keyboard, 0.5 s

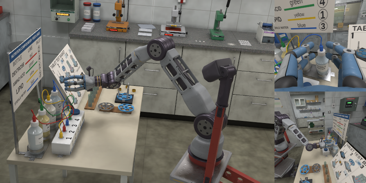R -324 814 1788, -98 7 -19, -18 4 98, 31, tips 18 -24 146, 18 23 146, -18 23 147, -18 -23 146. Base. Camera 1025, 3 42 91, 100 -7 0

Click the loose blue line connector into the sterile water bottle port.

> d102 r38 s12 i5 q1 l18 z29 thumb 0 -10 0 index 0 11 0 middle 0 11 0 ring 0 -11 0
